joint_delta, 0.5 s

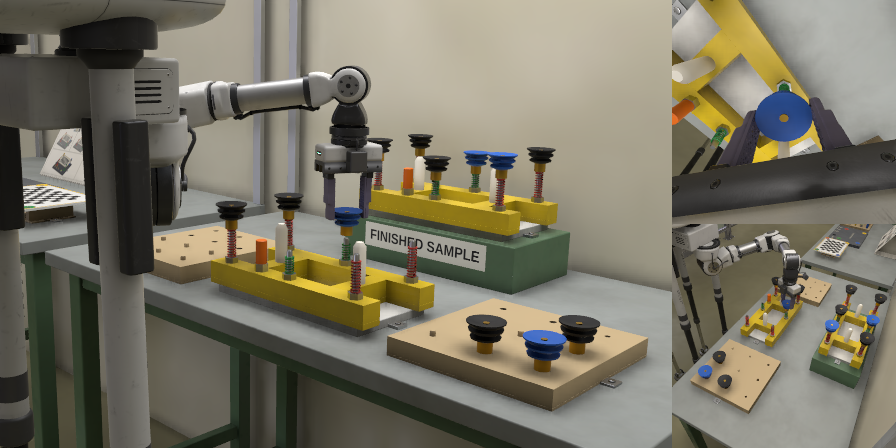R joints -60 100 77 112 76 99 59, 683 21 119, 0 0 -100, 92 -39 0, 55. Torso joints 617. Base. Camera -397 -976 407, 71 67 -21, 69 -72 2

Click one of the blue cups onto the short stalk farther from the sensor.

R498489515509515489498488 B500500500
